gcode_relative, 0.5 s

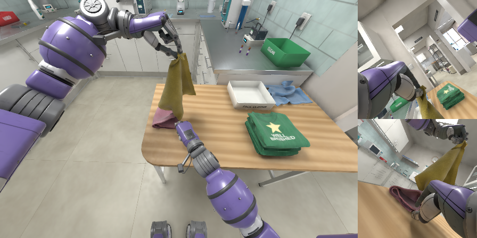R 474 5 831, 61 26 -75, 69 30 66, 5, tips 15 33 124, 16 61 125, 7 43 75, -10 40 66. L 545 7 1152, -6 -67 -74, 6 73 -68, 0, tips 18 -41 123, 16 -57 125, 6 -45 63, -11 -43 56. Base. Head 0 52. Camera 161 0 1310, 62 0 -78, 0 -100 0

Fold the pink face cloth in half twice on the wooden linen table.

T1 G91 G1 X-28.9 Y-22.1 Z8.4 A-1.4 B-3.0 C0.4 S12.8
T1 M100 (thumb) 1.1 -6.5 -0.1
T1 M100 (index) -0.3 5.2 0.0
